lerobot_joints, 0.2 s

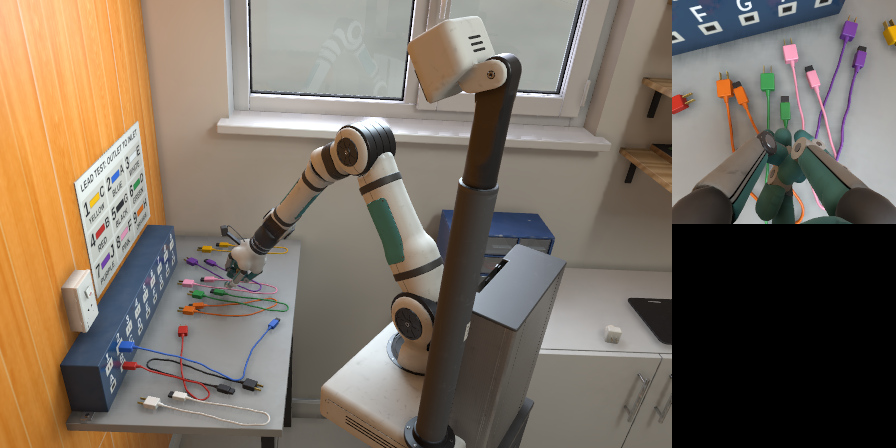R joints 10 29 113 72 19 47, 677 -26 67, 54 22 -81, -39 -79 -48, 20, tips 0 24 108, -22 9 81, 12 17 146, 4 -8 128, -19 -6 147. Torso joints 672. Base. Camera -285 824 944, 51 -71 -48, -80 -60 5
{"j1.pos": 9.8, "j2.pos": 29.5, "j3.pos": 112.7, "j4.pos": 71.9, "j5.pos": 19.1, "j6.pos": 46.8, "grip.pos": 12, "thumb_x.pos": 0.0, "thumb_y.pos": 23.8, "thumb_z.pos": 108.0, "index_x.pos": -22.4, "index_y.pos": 9.1, "index_z.pos": 81.2, "middle_x.pos": 12.1, "middle_y.pos": 16.9, "middle_z.pos": 146.5, "ring_x.pos": 4.1, "ring_y.pos": -7.7, "ring_z.pos": 128.4, "little_x.pos": -19.2, "little_y.pos": -6.1, "little_z.pos": 146.9, "t1.pos": 672.2, "forward.pos": 0.0, "left.pos": 0.0, "turn_left.pos": 0.0}

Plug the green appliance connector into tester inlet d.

{"j1.pos": 9.6, "j2.pos": 30.0, "j3.pos": 112.2, "j4.pos": 71.9, "j5.pos": 19.0, "j6.pos": 46.9, "grip.pos": 17, "thumb_x.pos": 0.0, "thumb_y.pos": 28.2, "thumb_z.pos": 100.4, "index_x.pos": -19.5, "index_y.pos": 6.9, "index_z.pos": 93.6, "middle_x.pos": 11.9, "middle_y.pos": 16.8, "middle_z.pos": 146.5, "ring_x.pos": 8.8, "ring_y.pos": -11.1, "ring_z.pos": 122.2, "little_x.pos": -19.4, "little_y.pos": -6.7, "little_z.pos": 147.2, "t1.pos": 672.1, "forward.pos": 0.0, "left.pos": 0.0, "turn_left.pos": 0.0}
